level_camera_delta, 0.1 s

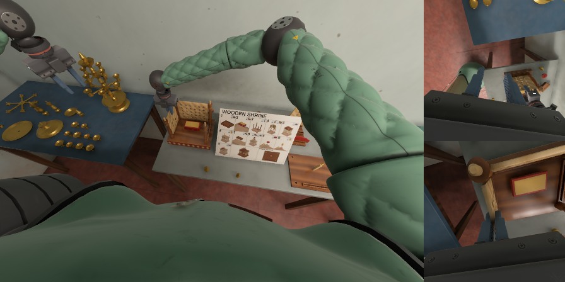R -236 619 567, 0 100 0, 99 0 -15, 5. L -520 359 457, 0 100 0, 52 -1 86, 40. Base. Head 9 59. Camera 1591, 0 86 51, 100 -1 0

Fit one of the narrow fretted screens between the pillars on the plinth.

R500502500500500500510 L500500500 B500500500
